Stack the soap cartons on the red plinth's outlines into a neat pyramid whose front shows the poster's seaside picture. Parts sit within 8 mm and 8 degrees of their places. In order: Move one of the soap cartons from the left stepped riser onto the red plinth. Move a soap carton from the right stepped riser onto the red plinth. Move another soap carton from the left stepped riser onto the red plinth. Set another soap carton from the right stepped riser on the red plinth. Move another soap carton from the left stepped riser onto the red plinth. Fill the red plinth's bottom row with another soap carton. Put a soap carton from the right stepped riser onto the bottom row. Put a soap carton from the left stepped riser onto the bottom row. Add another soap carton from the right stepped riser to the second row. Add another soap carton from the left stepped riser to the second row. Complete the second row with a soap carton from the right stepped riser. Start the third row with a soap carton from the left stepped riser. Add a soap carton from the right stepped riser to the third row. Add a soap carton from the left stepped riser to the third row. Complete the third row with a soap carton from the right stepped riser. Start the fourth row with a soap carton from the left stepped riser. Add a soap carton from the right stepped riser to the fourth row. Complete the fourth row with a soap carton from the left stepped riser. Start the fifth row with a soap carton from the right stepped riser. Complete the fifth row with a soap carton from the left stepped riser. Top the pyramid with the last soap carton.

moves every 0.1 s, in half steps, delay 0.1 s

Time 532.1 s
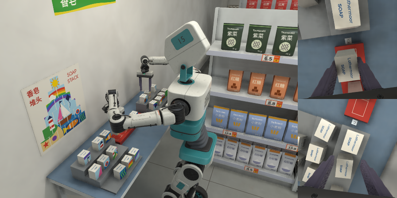C529 R489727696500600500403500526066e563665698 L437745582501600499410501544046e452681508

R512500525500498500500 L497520514
R504498507
hold
hold
hold
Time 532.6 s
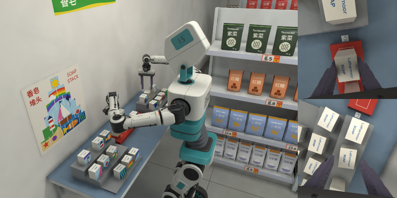C529 R491727701500600499403500524066e566666699 L436749584500600500410500544046e452684511

hold
R499500498
hold
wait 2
R500532500 L500516500
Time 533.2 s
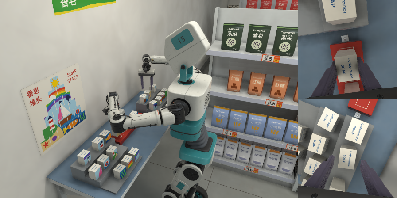C529 R491727701500600500403500524066e566666699 L436749584500600500410500544046e452684511

R500560500e501512502 L500532500
R500562500 L501534502
R500546500 L500526500
R501530502 L500516500
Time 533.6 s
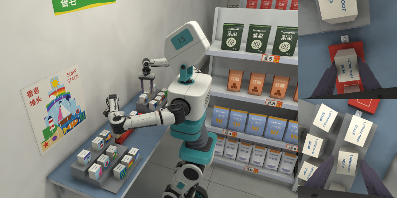C529 R491736701500600499403500524066e566668699 L436754585500600500410500544046e453686511

R501518502 L500508500
hold
hold
R500500500502500499474 L500502500500500500520
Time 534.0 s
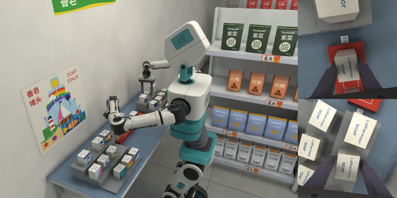C529 R491741701500600500403500524066e566670700 L436757585500600500410500544046e453688511

hold
hold
hold
hold
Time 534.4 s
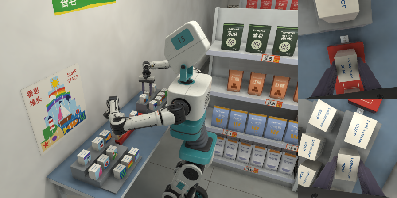C529 R491741701500600500403500524046e566670699 L436757585500600500410500544046e453688511

L500500500
R499494498498500501493 L500496500
R499470498498500501504 L500478500
R499442498 L501456497
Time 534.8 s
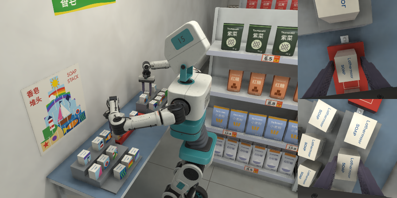C529 R491741701500600500403500524046e566669700 L436757585500600500410500544066e453688511

R497416492 L502438489
R491404482 L503430476502502499500e497464473
R479422458502502499500 L505434458505502497500
R468452435502504499500 L508442440507502496500
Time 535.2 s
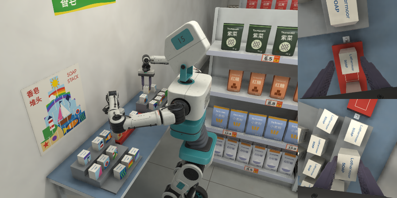C529 R490724699500600499403500524046e565664699 L437744582500600501410500544066e452682508

R460478416500506500500 L509446431507502496500
R454494403500506500500e446482481 L510450428507504496500
R452504400500506500500 L510456426507504496500
R452506400498506501500 L512468420506504494500
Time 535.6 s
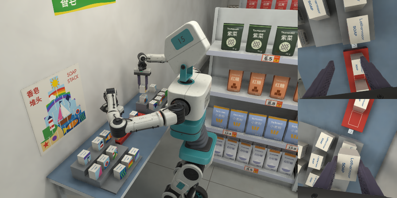C529 R482718682500600501404500528046e555660695 L439732568502600506411499546066e455678491

R455512400498504501500 L512486417506504494500
R453518401500504500500 L512504417507504496500
R453522401500506500500 L511516416507504496500
R453522401498506501500 L511522413506504494500
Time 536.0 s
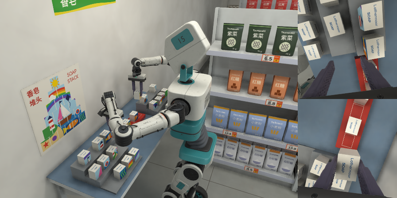C529 R472720659501600501405500532046e540659688 L441728550506599512413499549066e463677473

R452522402498506501500 L513522415508502494500
R454522403498506501500e435502442 L513522415508502494500
R454522403499506503500e439500437 L511524413507504496500
R454522403501506502500 L513526415506504494500
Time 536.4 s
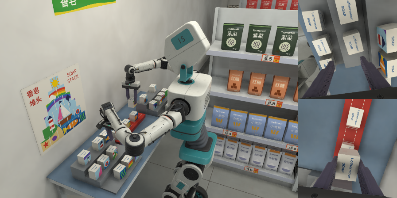C529 R463725640501600500407501536046e525661676 L444732533509598517414499550066e478677456

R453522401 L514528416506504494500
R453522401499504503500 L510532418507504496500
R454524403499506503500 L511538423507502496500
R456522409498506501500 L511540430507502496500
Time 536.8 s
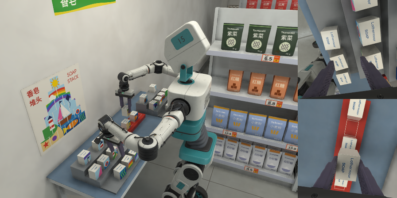C529 R451731615501600500409501540046e512663659 L447739512514596523416500553066e492673446

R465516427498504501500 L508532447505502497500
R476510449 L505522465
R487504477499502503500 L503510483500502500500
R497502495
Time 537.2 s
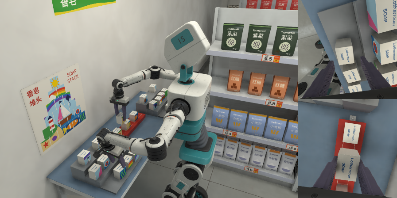C529 R444735599501600500410501543046e505666642 L449746500517595526416500554066e500671442

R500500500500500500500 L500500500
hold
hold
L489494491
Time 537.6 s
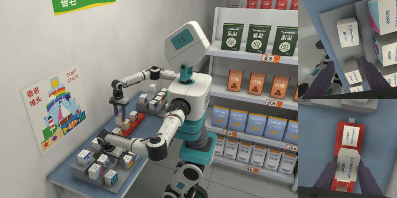C529 R443735598500600500410500544046e505666641 L449747499517595526417500555066e500670442

L477488477500498500500
L468484466
L463482462
L467484469
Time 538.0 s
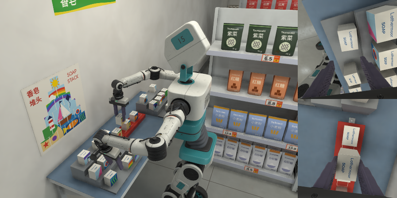C529 R443735598500600500410500544046e505666641 L445745496517595526416500554066e499671442

R501506502 L478494478500498500500
R499546503 L489524488
R498586501 L497554495
R499590498 L500560500
